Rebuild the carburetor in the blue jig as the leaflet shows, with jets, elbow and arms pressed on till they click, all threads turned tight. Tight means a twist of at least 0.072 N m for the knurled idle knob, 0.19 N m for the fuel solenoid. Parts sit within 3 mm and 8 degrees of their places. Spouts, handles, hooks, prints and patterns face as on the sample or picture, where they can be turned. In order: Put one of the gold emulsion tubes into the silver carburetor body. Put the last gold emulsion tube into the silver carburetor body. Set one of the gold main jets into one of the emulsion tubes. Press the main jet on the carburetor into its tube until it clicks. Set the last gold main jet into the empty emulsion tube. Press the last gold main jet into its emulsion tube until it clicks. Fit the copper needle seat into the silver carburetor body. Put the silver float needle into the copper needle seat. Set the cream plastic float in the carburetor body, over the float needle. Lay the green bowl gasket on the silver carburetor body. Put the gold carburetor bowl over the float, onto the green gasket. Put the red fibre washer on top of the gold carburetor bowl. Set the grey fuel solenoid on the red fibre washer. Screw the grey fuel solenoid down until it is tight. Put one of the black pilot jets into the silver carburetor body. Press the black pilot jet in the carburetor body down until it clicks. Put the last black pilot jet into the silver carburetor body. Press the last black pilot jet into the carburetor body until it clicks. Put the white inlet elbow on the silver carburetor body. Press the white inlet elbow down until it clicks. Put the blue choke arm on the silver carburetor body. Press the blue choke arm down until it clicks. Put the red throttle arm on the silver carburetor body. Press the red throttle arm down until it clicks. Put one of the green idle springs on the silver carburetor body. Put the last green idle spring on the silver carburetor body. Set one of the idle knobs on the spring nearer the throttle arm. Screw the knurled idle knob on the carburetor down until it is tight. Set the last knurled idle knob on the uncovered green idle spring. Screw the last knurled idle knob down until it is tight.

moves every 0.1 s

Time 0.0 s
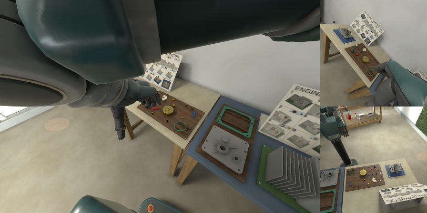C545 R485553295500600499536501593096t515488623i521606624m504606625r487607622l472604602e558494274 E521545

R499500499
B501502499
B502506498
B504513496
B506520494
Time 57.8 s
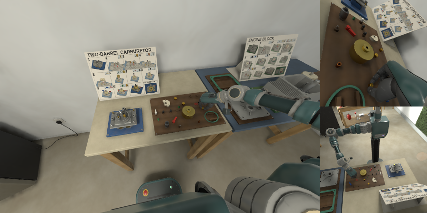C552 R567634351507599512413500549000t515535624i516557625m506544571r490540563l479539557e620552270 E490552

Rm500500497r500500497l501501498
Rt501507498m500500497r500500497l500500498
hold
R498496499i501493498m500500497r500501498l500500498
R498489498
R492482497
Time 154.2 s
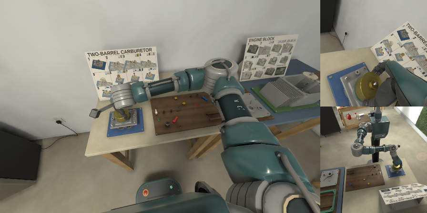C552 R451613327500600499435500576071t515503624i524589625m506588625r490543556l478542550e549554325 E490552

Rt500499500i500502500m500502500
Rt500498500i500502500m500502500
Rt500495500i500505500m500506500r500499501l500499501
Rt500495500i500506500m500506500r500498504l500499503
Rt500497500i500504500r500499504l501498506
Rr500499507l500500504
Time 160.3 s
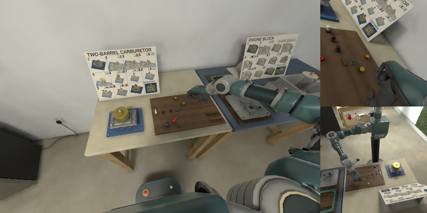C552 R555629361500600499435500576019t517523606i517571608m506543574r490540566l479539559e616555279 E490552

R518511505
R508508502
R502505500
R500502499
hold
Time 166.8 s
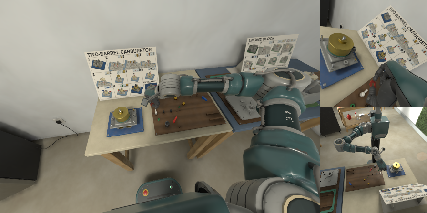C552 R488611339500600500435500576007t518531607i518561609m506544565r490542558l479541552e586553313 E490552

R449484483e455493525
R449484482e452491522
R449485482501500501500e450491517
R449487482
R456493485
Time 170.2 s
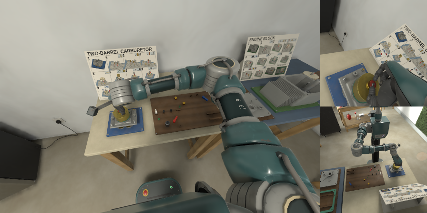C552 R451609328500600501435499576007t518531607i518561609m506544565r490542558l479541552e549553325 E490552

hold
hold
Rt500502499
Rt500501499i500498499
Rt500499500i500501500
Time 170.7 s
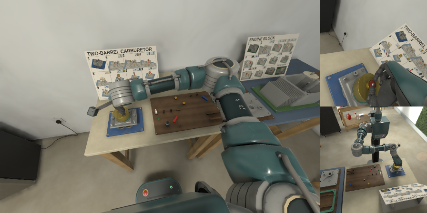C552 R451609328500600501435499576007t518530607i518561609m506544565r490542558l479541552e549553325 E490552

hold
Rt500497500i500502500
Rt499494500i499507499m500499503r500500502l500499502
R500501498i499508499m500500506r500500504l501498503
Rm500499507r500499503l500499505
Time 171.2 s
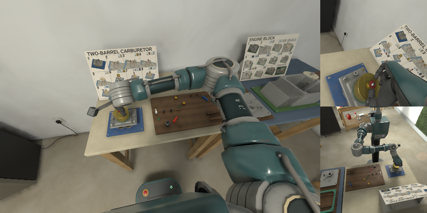C552 R451610328500600501435499576017t517524607i517569608m506544569r491541561l479539555e549553325 E490552

R499500499i500502500m500500506
Rr499500502l500500503
Rm500500502r500500502
Rr500500502l500500502
Rr500500502
Rr500500502
hold
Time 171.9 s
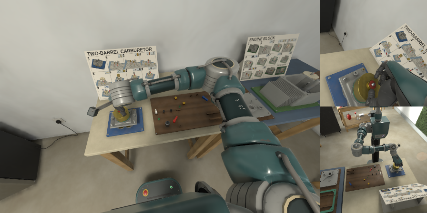C552 R451610328500600501435499576018t517524607i517570608m506543574r490541565l478539559e549553325 E490552

R500498499r500500501
R500496499
R499490498
R499486498
R499485498
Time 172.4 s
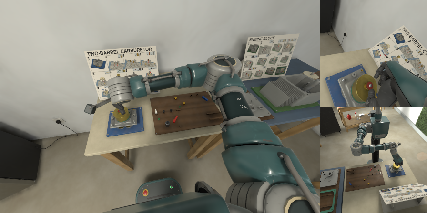C552 R451605328500600501435499576018t517524607i517570608m506543574r490541566l478539560e549552325 E490552

R499487499
R499492499
hold
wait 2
Rt501499503i499503505
Rt501491512i498513514
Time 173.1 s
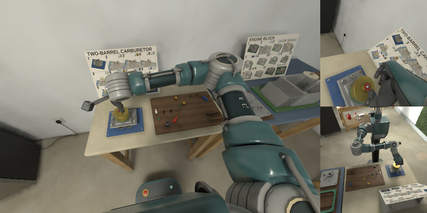C552 R451602328500600501435499576020t517523609i517572611m506543574r490541566l478539560e549550325 E490552

Rt500477517i498526516
Rt498469512i499529509
Rt499475504i500517502
Rt498487499i500509499
Rt499494499
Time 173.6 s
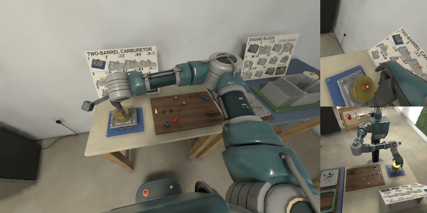C552 R451602328500600501435499576069t516490623i515605624m506543574r490541566l478539560e549550325 E490552

hold
hold
R504495498t500502501i501498501
R509492497t500508502i500493502
R521495496t500513501i500489501e522496497
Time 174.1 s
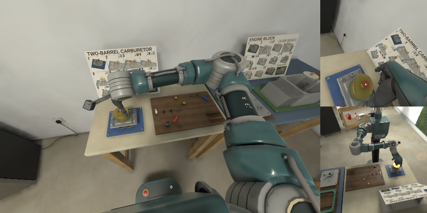C552 R454601327500600501435499576064t516493624i515600625m506543574r490541566l478539560e551549325 E490552

R531503495t500512501i500488501e532499494
R540510494t499511500i500489500e540504491
R545514494t500510500i500489500e547510488
R547514494t500510500i500489500e550509483
R547517492t500510500i500489500e550509480
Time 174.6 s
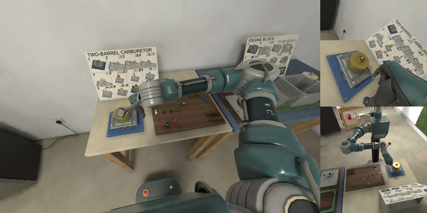C552 R477607325500600501435499576037t515510625i515581626m506543574r490541566l478539560e573552320 E490552

R547517493t500509500i500489500e550510474
R547515494t500509500i500495500e549506470
R547516493499500499500t500504500i500498500
R546516493t500502499i500493499
R541516494t500501500i500497500
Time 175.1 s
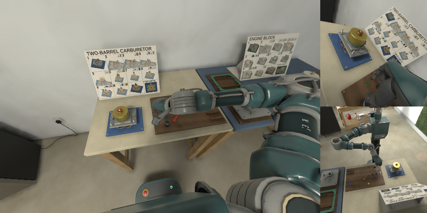C552 R500614322500600500435500576024t515519625i515573626m506543574r490541566l478539560e599555303 E490552

R533515495t500502499i500497499
R521512497t500509499i500494499m500500499r500500499l500500499
R511510498t500501500i500499500m500500501r500500501l501500500
R504507499t500504500i500495500m500500499r500499500l501500499
R501504499t500498501i500504501m500500501r500500501l500500501
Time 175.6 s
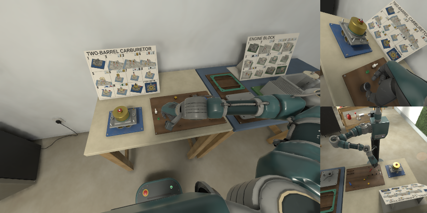C552 R510620321500600500435500576016t515524624i515567625m506543573r490540566l479539559e608557293 E490552

hold
Rt500498500
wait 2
R499500499
hold
R499501499
R498505498
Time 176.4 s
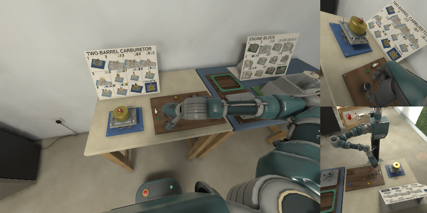C552 R511620321500600500435500576020t515522624i516572626m506543574r490541566l478539560e608557293 E490552

R498511497
R498513497
R499511498
R499507499
hold
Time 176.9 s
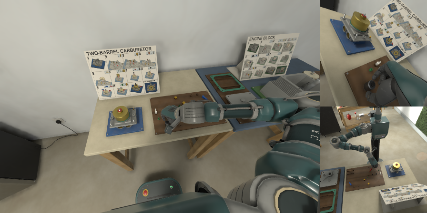C552 R510626320500600500435500576020t515522624i516572626m506543574r490541566l478539560e607560293 E490552

R499501499
hold
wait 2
Rt500505500i499494500
hold
R499499498t500505500i500493499
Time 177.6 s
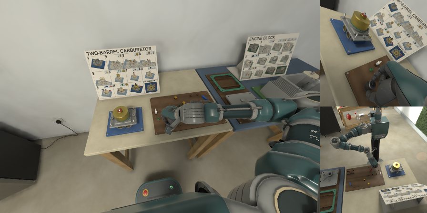C552 R510626320500600500435500576014t515526624i515568626m506543574r490541566l478539560e607560293 E490552

Rt500504500i501493499
Rt500504500i501494500
R499500499t500503499i500497499
Rt501509497i501491497m500500498r500500498l501500498
Rt501515495i502485494m500500497r500500497
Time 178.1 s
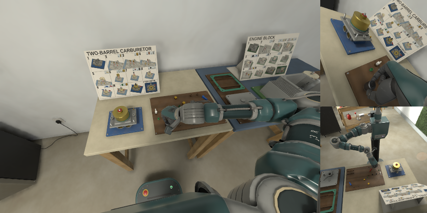C552 R510626320500600500435500576011t515528624i515564626m506543574r490541566l478539560e607560293 E490552

Rt501517495i502484495m500500497l501500497
Rm500500497r500500497
Rm500500497r500500497l500500497
Rm500500497r500500497
Rm500500497r500500497l500500498
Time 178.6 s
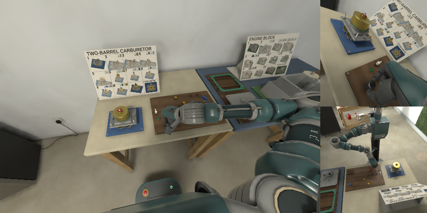C552 R510626320500600500435500576009t515529624i515563625m506543569r490540561l479540555e607560293 E490552

Rm500500497r500500497l500501498
hold
R498496499m500500497r500501498l500501498e500496500
R496491499e499493502
R490485500500498500500
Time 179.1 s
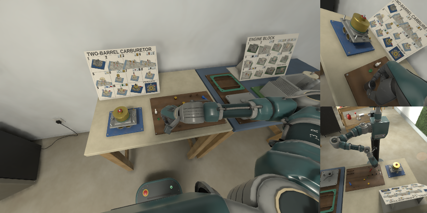C552 R509625320500600500434500576009t515529624i515563625m506544564r491541558l478541552e607560294 E490552

R482480500500494500500t502516496m500501498r499501499l500501499
R472475502500490500500
R463473503500486500500
R458474504500484500500t502516495r500501499l500500499
R456474504501484500500
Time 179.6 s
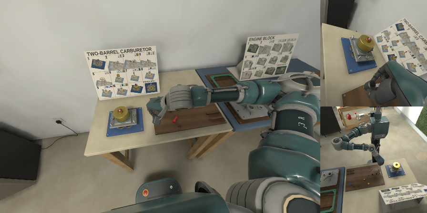C552 R492612322500600500419500559010t515529624i515563625m506545563r490542556l478542551e596554305 E490552

R456474503501484500500
R456474503500484500500e466480523
R457475503500484500500e466479520
R457475503500484500500
R456476503500484500500
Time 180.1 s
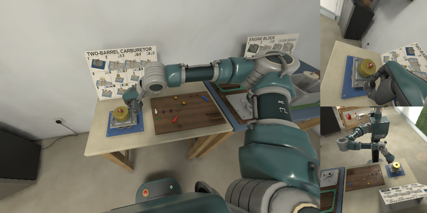C552 R469599324501600500405500532010t516529624i515563625m506545563r490543556l478542551e577545318 E490552

R456476503500484501500
R459481503501484501500
R465491503501484500500
R475500501500485500500
R487507500500488500500
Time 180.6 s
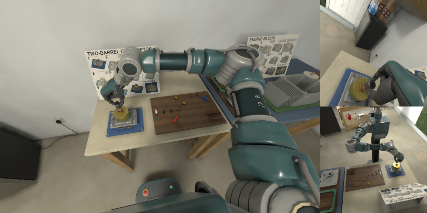C552 R452593326500600500400500503010t516529624i515563625m506545563r490543556l478542551e559544324 E490552

R496508500501492501500
R499506499
R499502499
R499501499
hold
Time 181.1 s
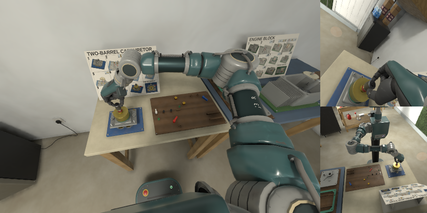C552 R451596326499600501400499499010t516529624i515563625m506545563r490543556l478542551e557547324 E490552

hold
hold
R499500500
R498502501e499498500
R497502502
R498502501
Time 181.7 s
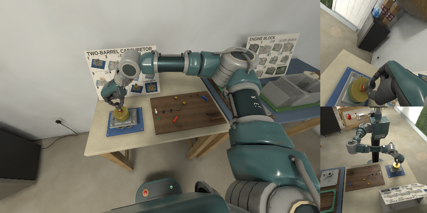C552 R451596328499600501400499499010t516529624i515563625m506545563r490543556l478542551e557546324 E490552

hold
R499502499
hold
R499502499
hold
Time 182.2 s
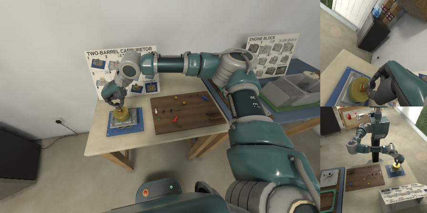C552 R451597328499600501400499499010t516529624i515563625m506545563r490543556l478542551e557546324 E490552

R499502499
hold
R499501498
hold
Rt500516495
hold
Rt501509497i502491497m500500501r500500501l500500501
Rt500496500i500504500m500500502r500499502
Rt499495500i502505500m500500503r500499503l500499502
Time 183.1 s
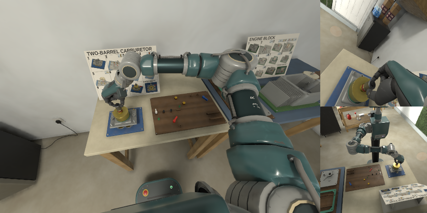C552 R451598328499600501400499499011t516528624i515564625m506545564r490542557l478542552e556547324 E490552

Rt493497500i506503500m500500503l501499502
Rt488502500i512499500r500500502
Rt486506500i513494500m500500502l501500502
Rt491508500i509493500r500500502
Rt500510500i501490499m500500502
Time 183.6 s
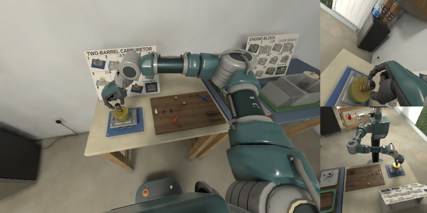C552 R451598328499600501400499499008t501530624i530562625m506544567r490542560l479541554e556547324 E490552

Rt509515498i494485496
Rt512517497i491483494
Rt514511498i492486495l500500501
Ri493487495r500500501
Rt515511497i494486494
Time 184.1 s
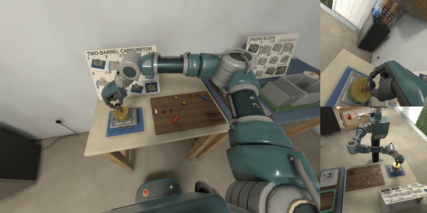C552 R450598328499600501400499499004t505533625i527559626m506544569r490542561l478541555e557547324 E490552

Rt514513496m500500501
Rt513515495i494485493
Rt513516494i494484493
Rt512517494i494483493
hold
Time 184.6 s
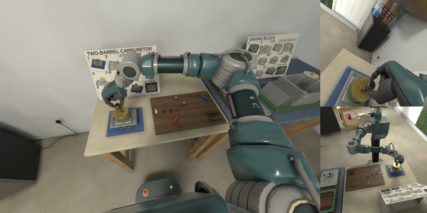C552 R451598328499600501400499499009t512529625i520562626m506544569r490542562l478541556e557547324 E490552

Rt509519493
Rt502499500i498501500
Rt501496500i499505500
hold
Rt496498499i504503499
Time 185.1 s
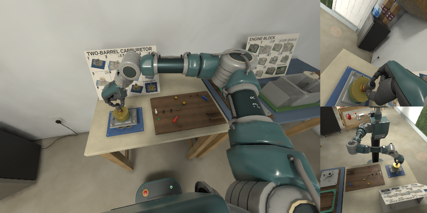C552 R451598327499600501400499499014t516526625i516565626m506545570r490542562l478541556e557547324 E490552

Rt490501500i510499500
Rt486505500i513496500
Rt487507500i511494500
Rt496509499i504492499
Rt506513498i497487497
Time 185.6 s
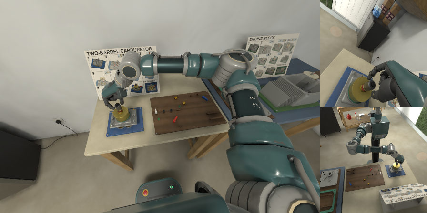C552 R451598328499600501400499499008t500530624i530562625m506545570r490542562l478541556e557547324 E490552

Rt512516497i492483495
Rt515511499
hold
Rt514511497i493487494
R500500499499500499500t514513496
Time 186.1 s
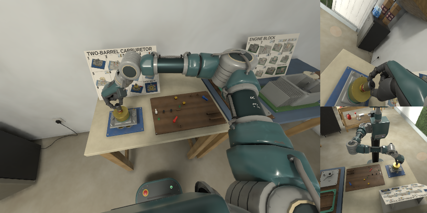C552 R450598328499600501400499499003t505533625i528559626m506545570r490542562l478541556e557547324 E490552

Rt514514495i493485493
R499500499500500500500t514515495i493484493
Rt514516494
R500500498
Rt510519493i498482493
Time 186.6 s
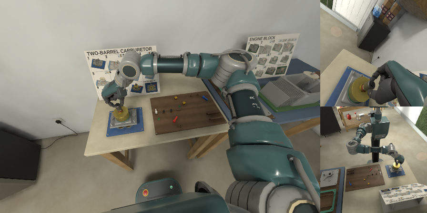C552 R451598328499600500400499499009t513529624i519562626m506545570r490542562l478541556e556547324 E490552

Rt503500500i497501500
Rt502497500i498503500
Rt501495500i500505500
Rt498496499i502503499
Rt492499500i508501500
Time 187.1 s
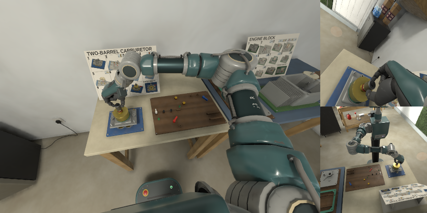C552 R451598328499600500400499499016t516525624i516567625m507545570r490542562l478541556e556547324 E490552

Rt487504500i513497500
Rt486507500i513494500
R499500499t492508500i507492500
Rt502511499i499489498
Rt510515498i493484496
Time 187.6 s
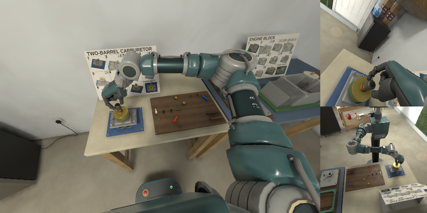C552 R451598328499600500400499499003t501533624i530559625m506545570r490542562l478541556e556547324 E490552

Rt513516497i492483494
Rt514510498i493486495
Ri493487494
Rt514511497i492486494
Rt514513496i493486493
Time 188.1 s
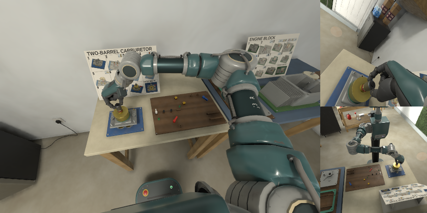C552 R451598328499600500400499499003t505533624i527559626m506545570r490542562l478541556e556547324 E490552

Rt513515495i493485493
Rt513516494
Rt512517494
Rt511519493i498482493
hold
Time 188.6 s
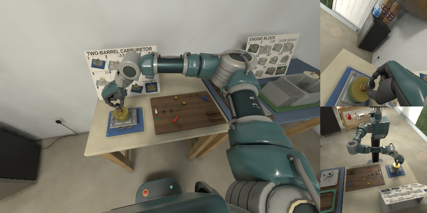C552 R451598328499600500400499499009t513529624i519563626m506545570r490542562l478541556e557547324 E490552

Rt502498500i497502500
Rt501495500i499505500
Rt498495500
Rt494498500i505502500
Rt489502500i511498500
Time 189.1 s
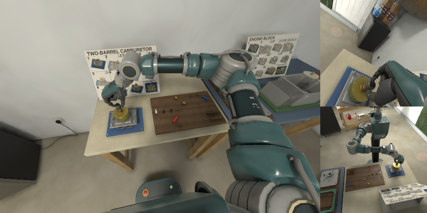C552 R451598328499600500400499499016t514525624i517567626m506545570r490542562l478541556e556547324 E490552

Rt486506500i514495500
Rt489507499i510493499
Rt498509499i503491498
Rt507514499i495486497
Rt513517498i492483495
